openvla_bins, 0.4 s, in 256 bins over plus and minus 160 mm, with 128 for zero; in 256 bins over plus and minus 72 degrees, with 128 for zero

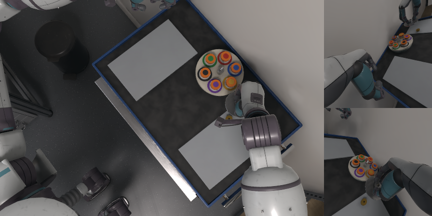R 256 -17 931, 0 17 99, 30 -94 16, 18, tips 22 38 152, 34 76 154, 9 76 154. L -32 -338 957, 0 16 99, -100 7 -1, 25, tips 24 -27 133, 25 -90 135, 9 -54 93. Base. Camera 1042, 0 -17 -99

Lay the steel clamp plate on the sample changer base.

106 62 129 128 128 128 7 128 128 128 128 128 128 128 128 128 128 128 128 128 128 128 53 128 128 128 128 128 128 128 128 128 128 128 128
